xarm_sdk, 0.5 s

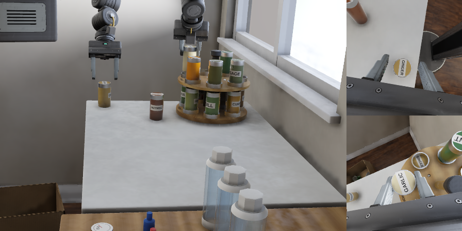R 609 70 206, 23 52 -83, 92 -40 0, 43. L 340 166 110, -13 -55 -83, -97 22 0, 64. Camera -65 -1497 514, 35 89 -30, 93 -36 5
right.set_servo_cartesian([608.7, 70.3, 205.8, 179.9, -34.4, 66.5])
right.set_gripper_position(332)
left.set_servo_cartesian([339.6, 165.5, 110.1, 179.8, -34.0, -102.8])
left.set_gripper_position(494)

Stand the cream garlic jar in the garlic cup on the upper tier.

right.set_servo_cartesian([608.9, 68.8, 184.4, 179.9, -34.4, 66.5])
right.set_gripper_position(271)
left.set_servo_cartesian([339.2, 166.5, 65.9, 179.7, -34.1, -102.7])
